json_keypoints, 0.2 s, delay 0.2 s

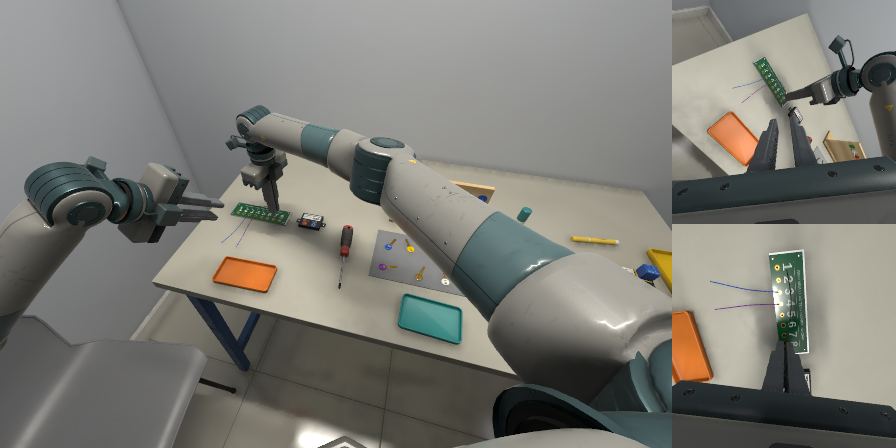R 784 -66 862, 0 0 -100, 66 -75 0, 3. L 649 68 1015, 51 -51 -69, 29 -66 70, 20. Camera 133 -26 1442, 65 -24 -72, -34 -94 0
{"right": {"points": [784.2, -65.3, 981.9, 776.4, -57.0, 861.9, 791.5, -74.1, 862.0]}, "left": {"points": [588.2, 129.8, 1098.4, 654.8, 55.3, 1028.9, 643.1, 81.6, 1001.1]}}

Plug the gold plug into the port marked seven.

{"right": {"points": [783.6, -64.2, 952.0, 777.5, -57.4, 832.0, 790.7, -72.4, 832.1]}, "left": {"points": [588.3, 130.0, 1098.2, 654.9, 55.5, 1028.8, 643.3, 81.8, 1001.0]}}
